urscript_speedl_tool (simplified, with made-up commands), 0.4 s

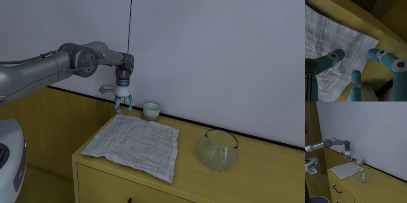R -96 386 720, 1 100 2, 29 -2 96, 37, tips 0 -25 123, 22 13 123, -22 13 123. Camera 1180, 5 41 91, 99 -13 0

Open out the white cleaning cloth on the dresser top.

speedl(in_tool([0.012, 0.001, 0.059, 0.02, -0.01, 0.41]), a=5)
rq_move(175)
set_thumb([0.000, 0.000, 0.000])
set_index([0.000, 0.000, 0.000])
set_middle([0.000, 0.000, 0.000])
